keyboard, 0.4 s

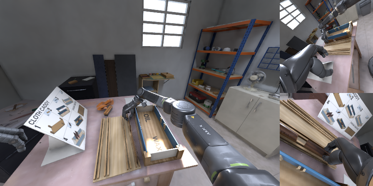R -79 483 540, -4 100 -1, -97 -4 -25, 1, tips 15 39 124, 24 55 125, 6 55 125, -9 40 58, -21 41 53. L -360 267 144, 14 98 16, -62 21 -76, 54, tips 15 -12 124, 24 -81 125, 6 -81 125, -10 -40 66, -21 -39 60. Base. Head -23 24. Camera 541, 1 44 90, 100 -2 0

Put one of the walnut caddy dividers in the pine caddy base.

R> d5 r62 s1 e3 x1 ring 0 1 -1 little 0 1 -1
